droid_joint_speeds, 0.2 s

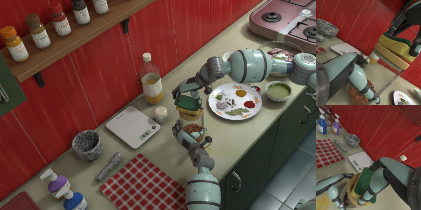R joints 95 27 -83 80 -107 69 -146, 676 -75 210, 0 0 -100, 93 37 0, 89, tips 15 -4 125, 21 99 126, 4 101 125, -13 97 122. L joints 40 14 -51 91 -3 -37 116, 667 -70 79, 40 -85 -35, -91 -40 -8, 96, tips 15 12 123, 21 -106 123, 4 -100 125, -12 -98 121. Torso joints 370. Camera 58 565 1135, 55 -43 -72, -70 -70 -12

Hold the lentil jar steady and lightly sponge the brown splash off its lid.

[-0.01, 0.00, 0.00, 0.00, -0.01, -0.01, 0.00, 0.11, 0.000, 0.000, 0.000, 0.000, 0.000, 0.000, 0.000, 0.000, 0.000, 0.000, 0.000, 0.000, 0.00, 0.00, 0.00, 0.00, 0.00, 0.00, 0.00, 0.14, 0.000, -0.009, 0.002, 0.000, 0.008, 0.003, 0.000, 0.009, 0.000, 0.000, 0.012, 0.000, 0.000]
